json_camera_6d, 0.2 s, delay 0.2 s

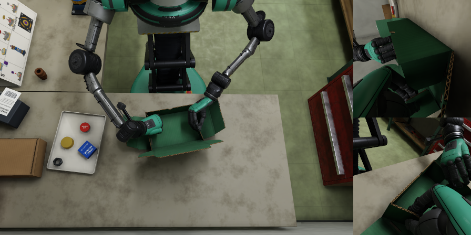R -108 29 1125, -9 18 98, 90 -41 16, 0, tips 14 42 123, 21 53 126, 4 56 127, -11 44 119, -28 49 110. L 91 44 1105, 7 98 21, 99 -9 7, 0, tips 15 -41 124, 24 -53 126, 4 -52 125, -13 -46 120, -27 -49 109. Base. Camera 1111, 3 -34 -94
{"right": {"position": [-0.108, 0.029, 1.125], "rotation": [-0.429, -0.895, 0.121, 0.898, -0.409, 0.161], "gripper": 0.000, "thumb": [0.014, 0.042, 0.123], "index": [0.021, 0.053, 0.126], "middle": [0.004, 0.056, 0.127], "ring": [-0.011, 0.044, 0.119], "little": [-0.028, 0.049, 0.110]}, "left": {"position": [0.091, 0.044, 1.105], "rotation": [-0.084, -0.200, 0.976, 0.994, -0.089, 0.067], "gripper": 0.000, "thumb": [0.015, -0.041, 0.124], "index": [0.024, -0.053, 0.126], "middle": [0.004, -0.052, 0.125], "ring": [-0.013, -0.046, 0.120], "little": [-0.027, -0.049, 0.109]}, "base": [0.000, 0.000, 0.000]}

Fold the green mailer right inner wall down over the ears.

{"right": {"position": [-0.111, 0.031, 1.129], "rotation": [-0.457, -0.881, 0.119, 0.883, -0.435, 0.174], "gripper": 0.000, "thumb": [0.021, 0.073, 0.107], "index": [0.019, 0.034, 0.117], "middle": [0.005, 0.042, 0.120], "ring": [-0.011, 0.044, 0.119], "little": [-0.028, 0.049, 0.109]}, "left": {"position": [0.089, 0.039, 1.123], "rotation": [-0.085, -0.092, 0.992, 0.990, -0.119, 0.074], "gripper": 0.000, "thumb": [0.019, -0.074, 0.106], "index": [0.019, -0.034, 0.117], "middle": [0.005, -0.043, 0.120], "ring": [-0.013, -0.047, 0.122], "little": [-0.027, -0.049, 0.109]}, "base": [0.000, 0.000, 0.000]}
